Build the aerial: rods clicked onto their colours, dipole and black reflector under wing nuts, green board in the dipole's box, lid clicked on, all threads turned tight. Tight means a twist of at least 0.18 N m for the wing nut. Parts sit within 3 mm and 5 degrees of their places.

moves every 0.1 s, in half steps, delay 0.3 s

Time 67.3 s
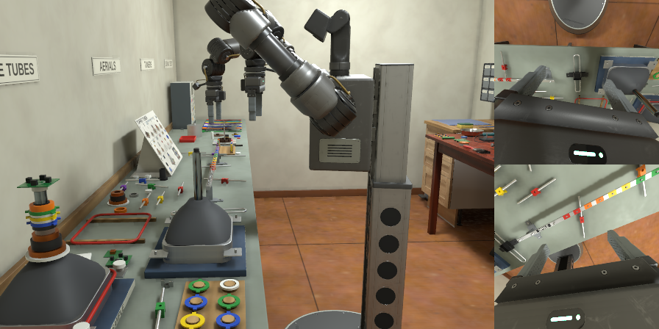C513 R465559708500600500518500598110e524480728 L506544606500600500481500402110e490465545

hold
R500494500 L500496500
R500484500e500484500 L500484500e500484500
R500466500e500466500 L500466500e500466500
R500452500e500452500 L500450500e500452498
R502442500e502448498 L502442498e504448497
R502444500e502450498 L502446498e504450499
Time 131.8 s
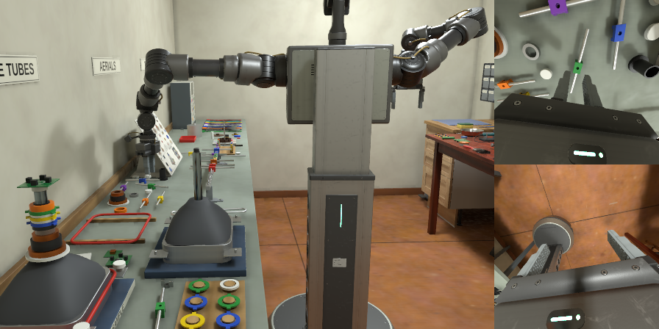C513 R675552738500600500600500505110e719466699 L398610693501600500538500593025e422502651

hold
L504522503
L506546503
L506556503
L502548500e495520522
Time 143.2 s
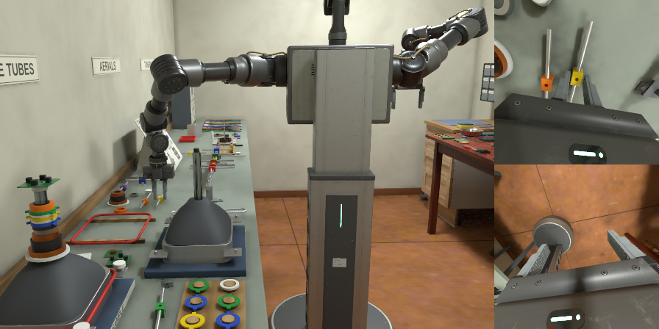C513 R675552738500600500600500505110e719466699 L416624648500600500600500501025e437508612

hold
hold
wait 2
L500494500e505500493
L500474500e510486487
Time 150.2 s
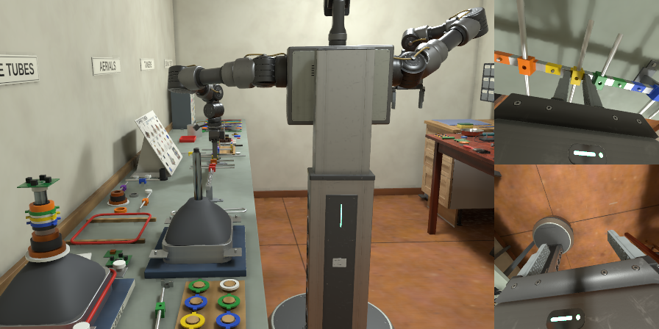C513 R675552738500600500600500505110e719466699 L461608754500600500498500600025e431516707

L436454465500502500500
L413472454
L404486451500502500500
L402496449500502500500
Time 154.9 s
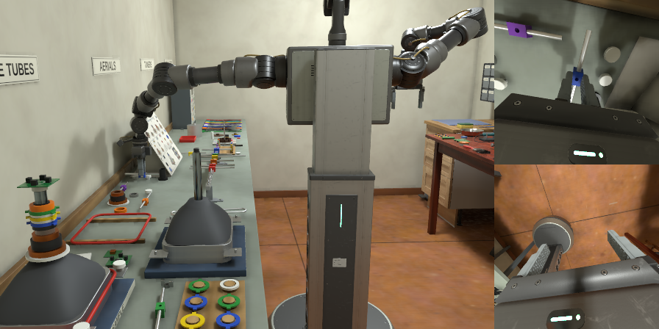C513 R675552738500600500600500505110e719466699 L384615715500600500505500600017e422513677

L593460498
L602484520500498498500
L601496544
L592502569
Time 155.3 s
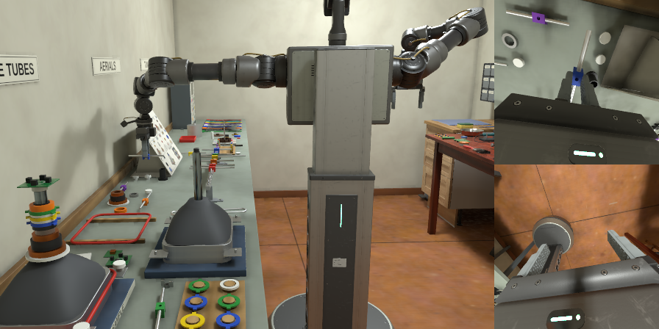C513 R675552738500600500600500505110e719466699 L392596715499600500504500600017e421507665

L582502581498498498500
L573502588
L569500590500498500500
L567500592
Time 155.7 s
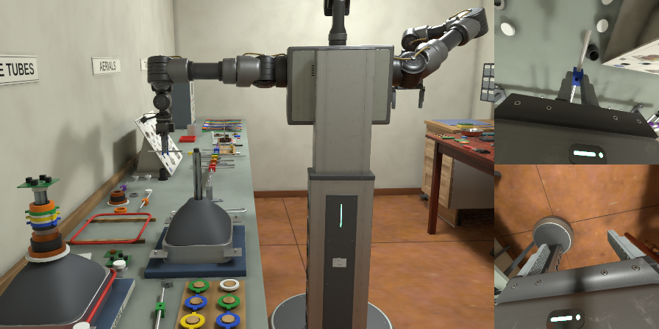C513 R675552737500600500600500505110e719466699 L412594722500600500503500600017e421507665

L566500594500498500500
L566500594e524512596
L569502592e530502597
Re498498500 L569500592502498500500e536488596
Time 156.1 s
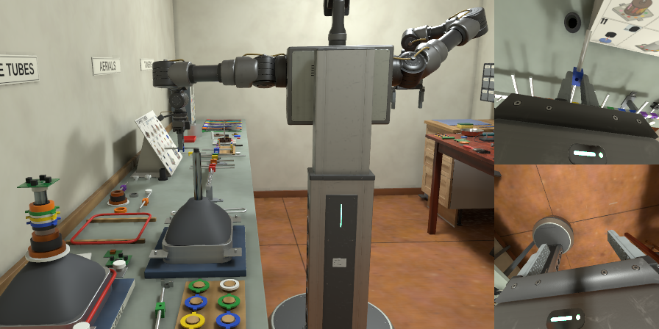C513 R675552738500600500600500505110e719466699 L426594740500600500502500600017e422511682

L567500590e540480594
Re500502500 L566498594e550474597
L566502594500498500500e560472599
L567508592e566474597
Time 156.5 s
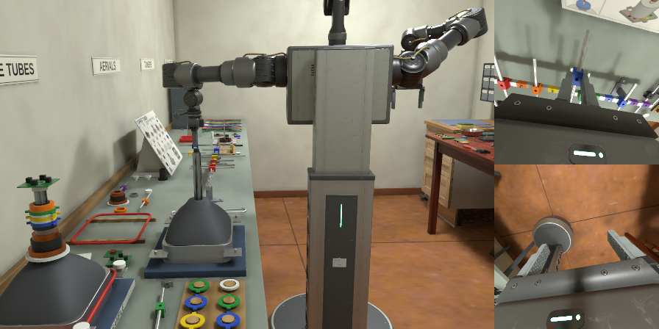C513 R675552738500600500600500505110e719466699 L438594756500600500501500600017e428512702

L563512587e569478590
L548526565e558496568
L531536542
L512534518502498500500
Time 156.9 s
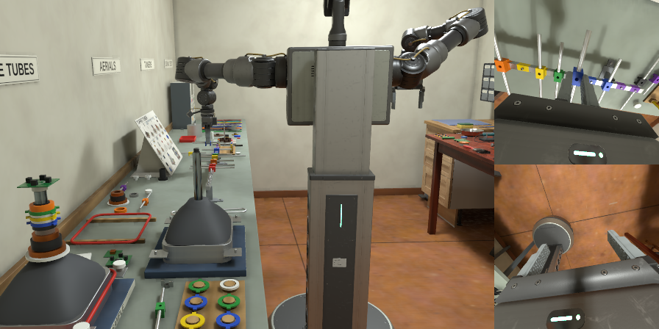C513 R675552738500600500600500505110e719467699 L453595778500600500499500600017e440506722

L501526504
L498516500
hold
L502500500
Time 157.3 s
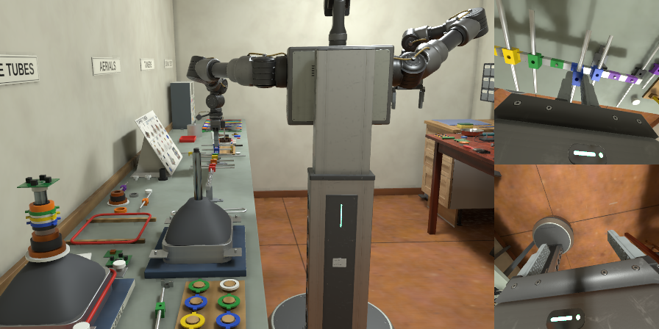C513 R675553738500600500600500505110e719466699 L460601788500600500499500600017e449507733

hold
hold
hold
hold
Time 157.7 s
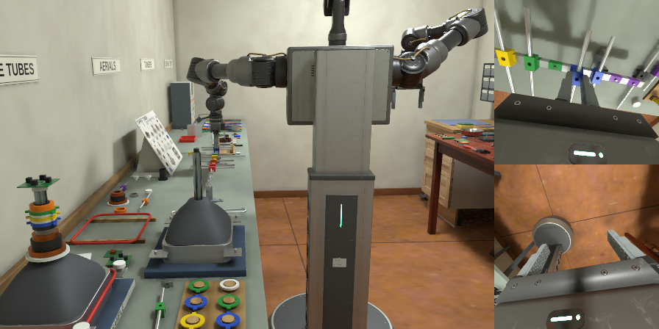C513 R675552738500600500600500505110e719466699 L460603787500600500499500600017e449509733

L498504500
L498510500
L498518498
L500522498
L500520500
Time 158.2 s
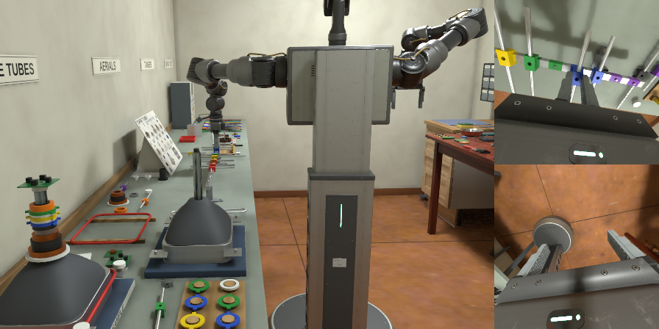C513 R675552738500600500600500505110e719466699 L460603787500600500499500600017e449509733

L500516500
L500514500
L500518498
L500524500
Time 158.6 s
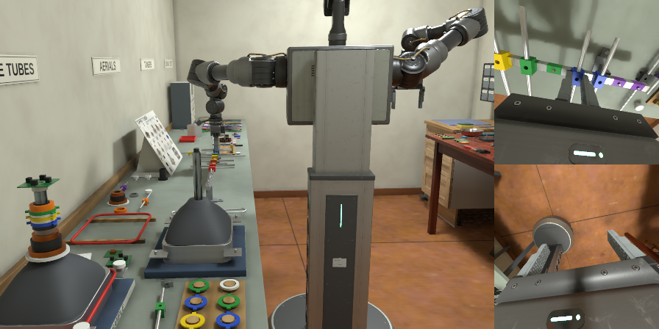C513 R675552738500600500600500505110e719466699 L460607787500600500499500600017e449511733

L500530498
hold
hold
L500518498
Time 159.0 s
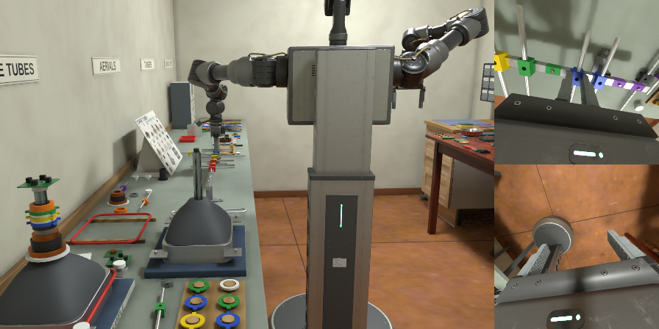C513 R675552737500600500600500505110e719466699 L460608787499600501498499600017e450512733

L500506498
L500502500
L502500500
L502498500
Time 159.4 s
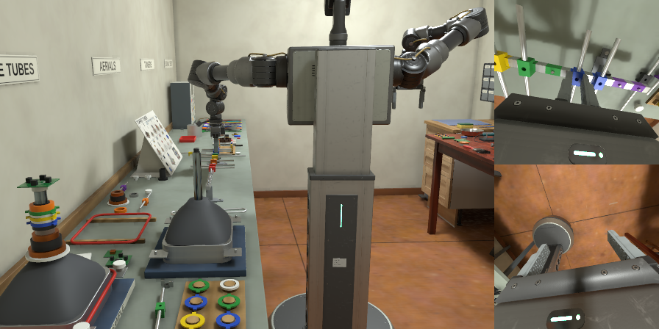C513 R675553737500600500600500505110e719467699 L460608787499600501498499600017e450512733

hold
hold
L502498500500500500510
L502498500498500500508
hold
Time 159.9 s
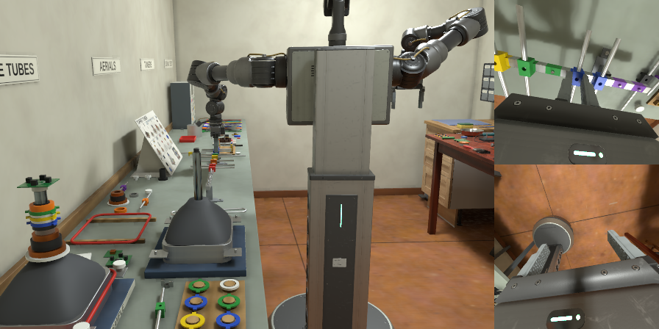C513 R675552738500600500600500505110e719466699 L460608787500600501498499600017e449512733

L500500500500500500500
L498488498
L497464496
L487448476500494500500
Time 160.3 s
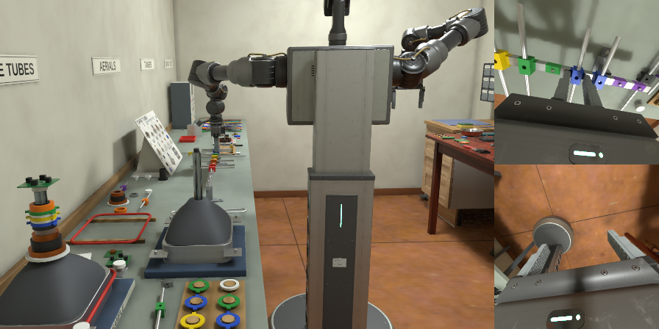C513 R675552738500600500600500505110e719466699 L460607788500600500498500600025e450512734

L471450442500484500500
L454466409500478500500
L445482396500474500500e428490402
L443492394500474498500e437492399
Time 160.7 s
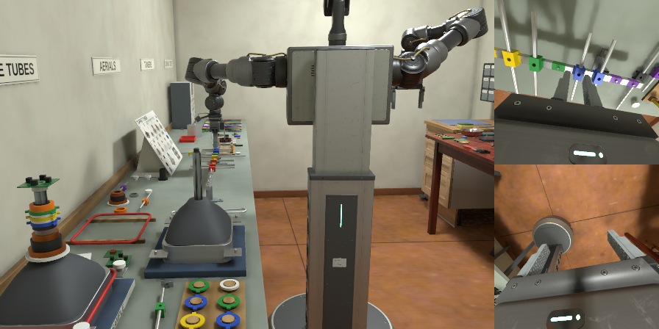C513 R675553738500600500600500505110e719466699 L459600784500600500496500600025e447508731

L445498396498474498500e447504400
L445498396498474500500e447508394
L447500396498476500500
L447498394500476500500
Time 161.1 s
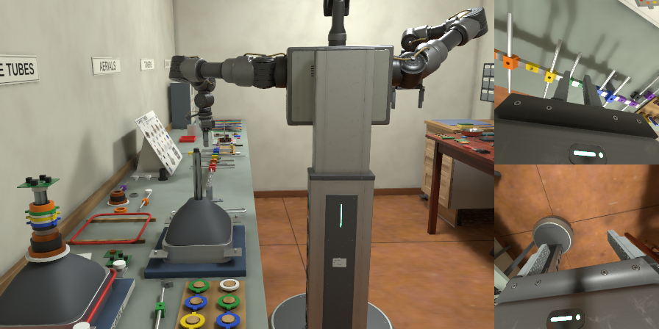C513 R674552738500600500600500505110e719467699 L448597764500600501478499598025e433506712

L447500394500474500500
L445500396498474500500
L445500396498474500500
L447502396500474500500
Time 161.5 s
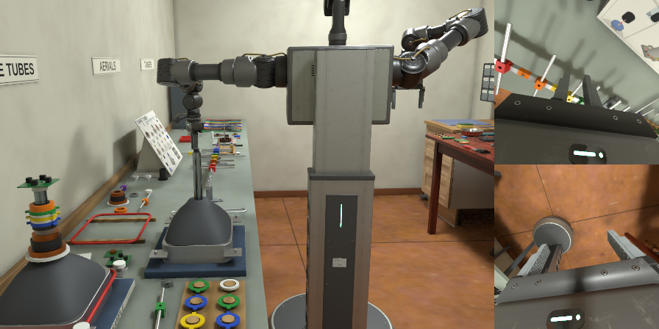C513 R675552738500600500600500505110e719466699 L437597743500600501461499592025e424508690

L447502394500474500500e499502389
L445500394498474500500e503482398
L445498396498476500500e510466407
L447500398500476500500e515456415
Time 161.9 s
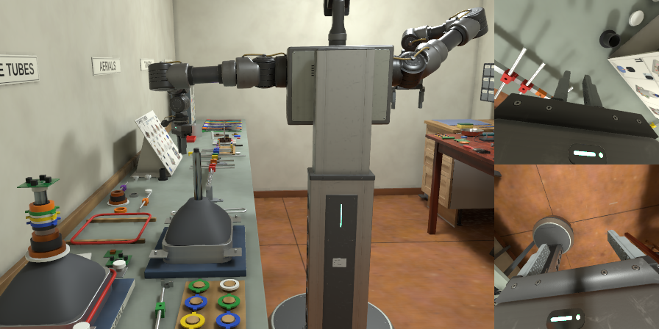C513 R675552738500600500600500505110e719466699 L426597722500600501445500583025e421512667

L445498396500474502500e518446422
L445498396500474502500e520456426
L445498396500474500500
L452500407500478500500
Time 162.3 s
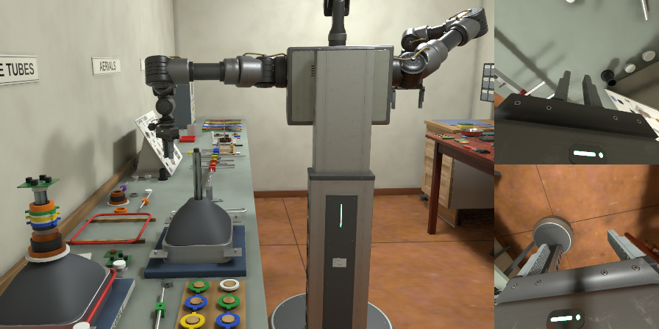C513 R675552738500600500600500505110e719467699 L415597701501600500431500572025e422507647

L462502424500482500500
L474500450500488500500
L487500476
hold
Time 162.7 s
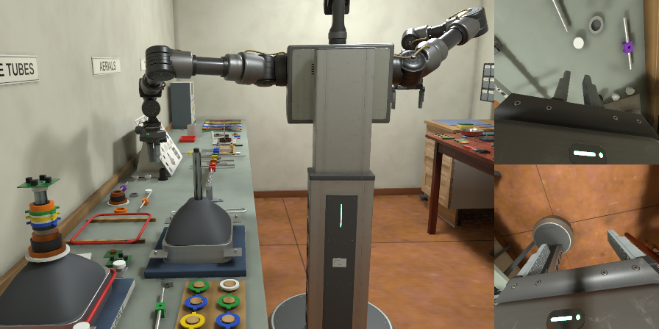C513 R675552737500600500600500505110e719466700 L404597681500600500420500560025e427500633

hold
hold
hold
B495500505
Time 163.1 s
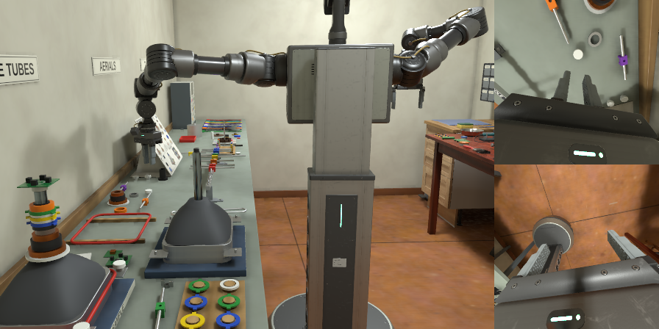C513 R675552738500600500600500505110e719466700 L402597676501600500418500557025e428499629

B486500515
B475499527
R497496492 L499500490 B465499538
R497496494 L499500490502498500500 B455498547
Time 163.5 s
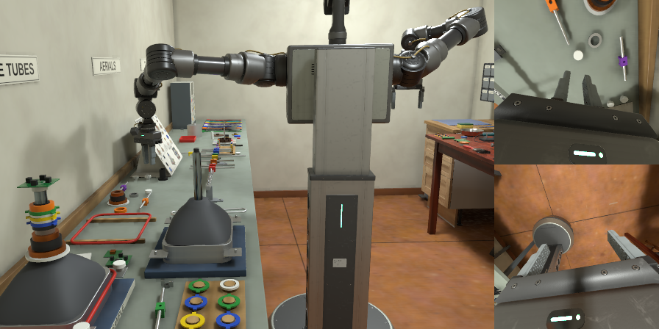C513 R674553738500600500600500506110e719466699 L402597674500600500417501556025e428499628

L499500492 B448498554
B441497562
L502498498 B435496568
B432495572
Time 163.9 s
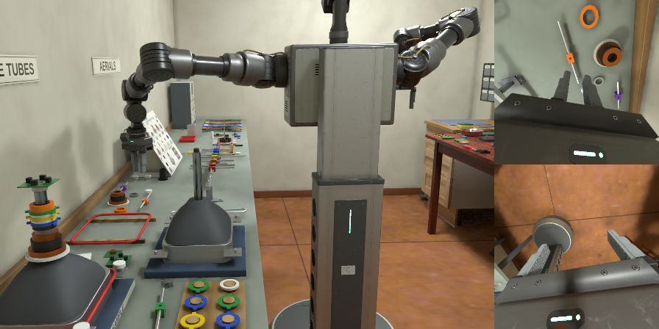C513 R662552732500600500598500518110e713466700 L399597637500600500411500546025e430498600

R501498496 B429495574
B427495575
L502498498 B429495573
R502502502 B431495572
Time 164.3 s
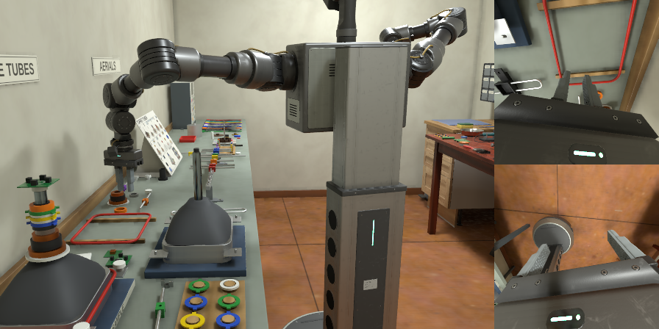C513 R644552720500600500593500537110e700466699 L405597575500600500404500527025e443498546

B436496567
B441496561
R502500502 L499498504 B449497553
B456497546
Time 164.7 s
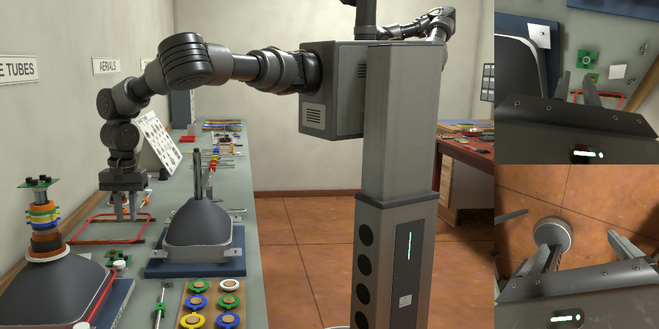C513 R627552703500600500583500556110e687466694 L425597510500600501400500506025e468498490

R501502504 B465498535
B475499524
L497500506 B486499512
R501502504 L497500508
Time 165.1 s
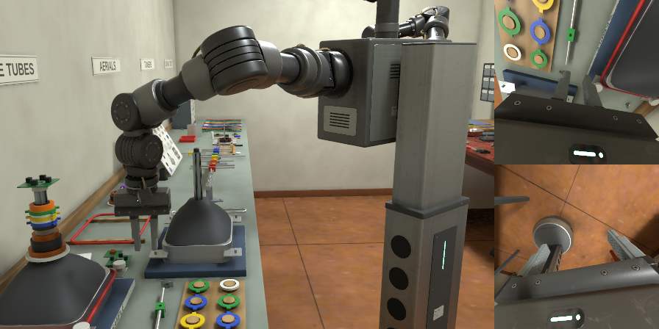C513 R618552689500600500574500567110e678466689 L447597468500600501400500491025e495498452

hold
L497500506
hold
hold
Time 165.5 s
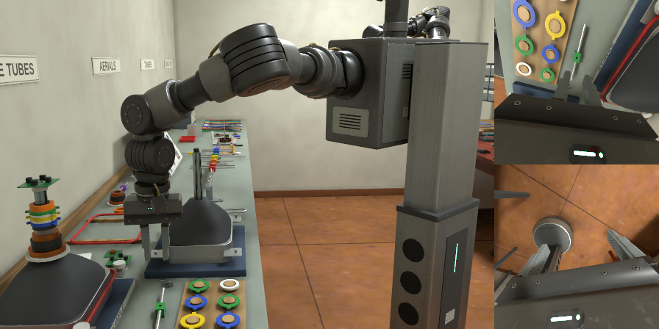C513 R618552685500600500572500569110e677466686 L452597460500600501401500488025e503499442

hold
hold
hold
hold
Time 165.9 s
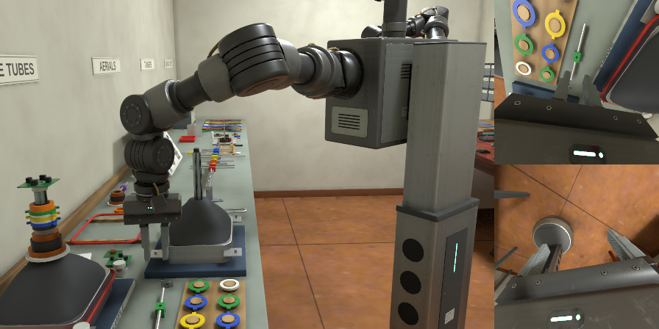C513 R618552685500600500572500570110e676466686 L453597460500600501401500488025e503499442

hold
L503524492
L504546486
L504560486
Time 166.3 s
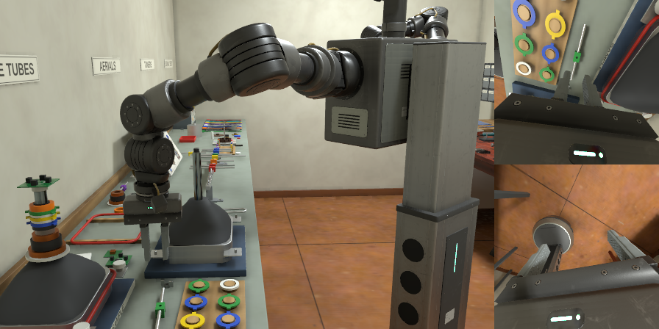C513 R617552686500600500572500570110e676466686 L453597460500600500401500488025e503499441

L503558490
L503546494
L500530498
L500514500
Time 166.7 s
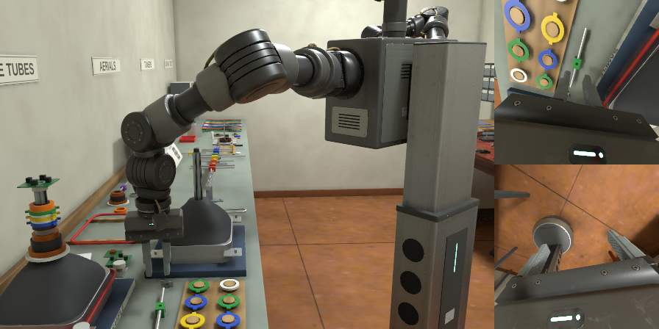C513 R617552685500600500572500570110e676466686 L453606458500600501401500488025e502501442

L500506500
hold
hold
hold
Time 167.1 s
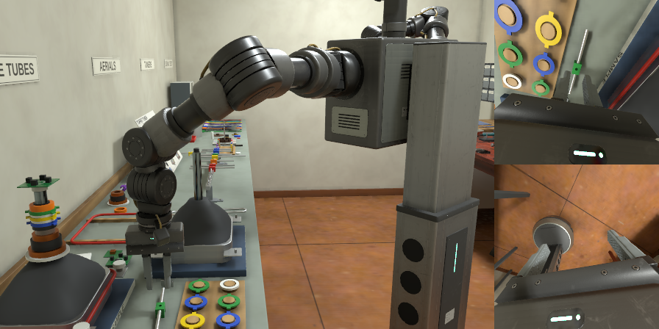C513 R617552685500600500572500570110e676466686 L453611457500600501401500488025e500504443

L501522504498502500500
Re502500500 L501544506e485524508
L499552506
L498546502500502500500
L500536500
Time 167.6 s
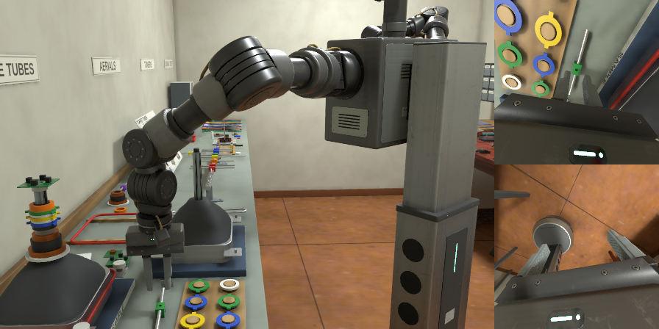C513 R617552685500600500572500570110e676466686 L454613457500600500401500488025e499505443

L500524500
L502512500
hold
L500500500
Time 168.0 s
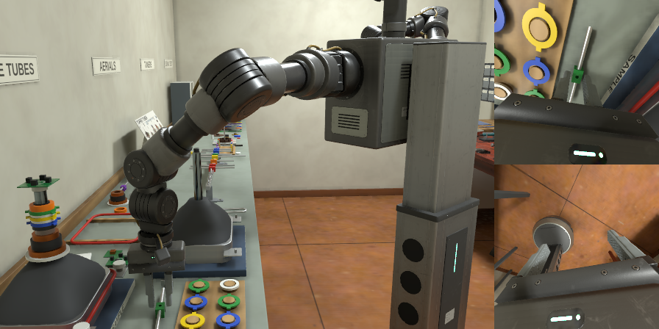C513 R617552685500600500572500570110e676466686 L453622458500600500401500490025e495509445

L500500500500500500475
hold
hold
hold
hold
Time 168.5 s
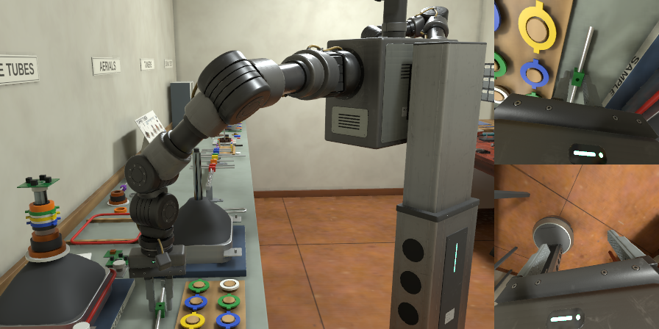C513 R617552685500600500572500570110e676466686 L453624458500600500401500490025e495510446

hold
L500496500
L500478500
L500456500
L500430500
L500412500e535466480
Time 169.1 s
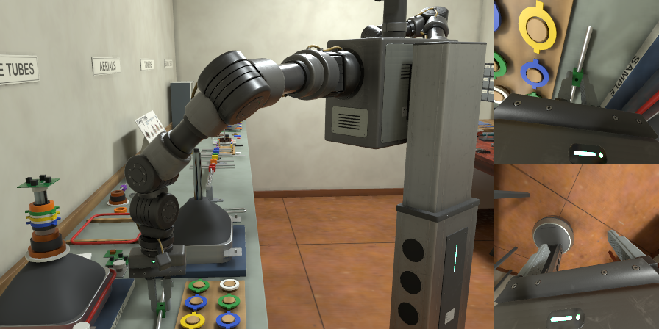C513 R617552685500600500572500570110e676466686 L453624458500600500401500490017e495510446

L502404500
L500406500
L500422500500500500500
L500440500
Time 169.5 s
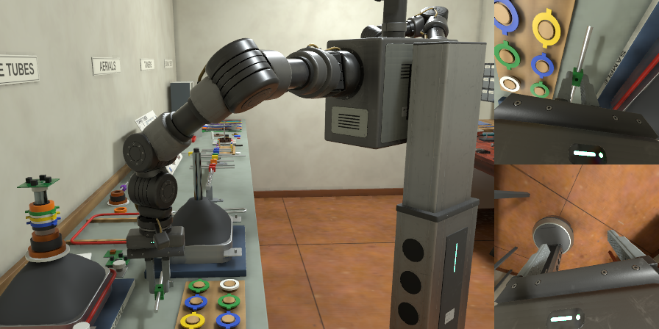C513 R617552685500600500572500570110e676466686 L453612458500600499401500490017e499504443

L500466500
hold
hold
hold
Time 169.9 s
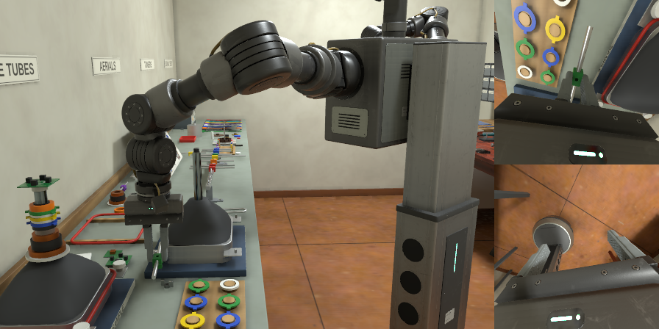C513 R617552685500600500572500570110e676466686 L453595458500600499401499490017e505497441

hold
B500500499
B506500493
B516500481
